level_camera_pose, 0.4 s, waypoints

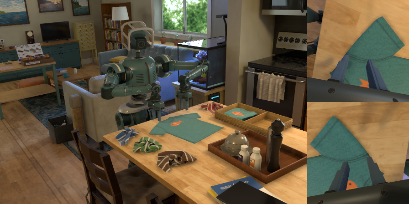R -15 774 1860, 0 100 -1, -70 0 72, 38. L 185 778 2045, -1 100 -2, 69 -1 -72, 38. Base. Camera 843, -2 33 94, 100 5 0
R496693715500600499430500572038 L546695761499600498569499428038 B500500500

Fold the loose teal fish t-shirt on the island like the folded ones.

R497706714500600499431500572038 L545707761499600498568499427038
